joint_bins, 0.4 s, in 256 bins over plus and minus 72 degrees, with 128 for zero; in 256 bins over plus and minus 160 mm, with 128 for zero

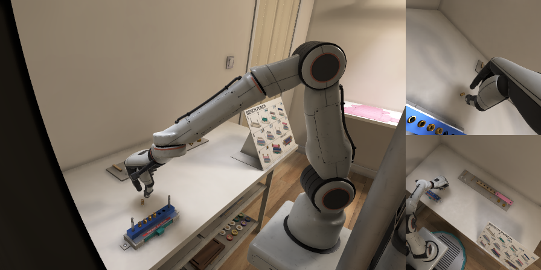R joints -39 13 117 -72 41 73, 571 277 868, 9 -14 -99, 100 1 9, 10, tips 22 42 176, 22 84 178, 9 62 106, -14 57 94, -30 55 85. Torso joints 423. Base. Camera -19 693 1406, 57 -71 -41, -76 -65 7

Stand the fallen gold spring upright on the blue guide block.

133 123 134 128 113 140 9 127 133 128 128 129 129 127 128 129 127 128 129 128 128 128 128 128 128 128
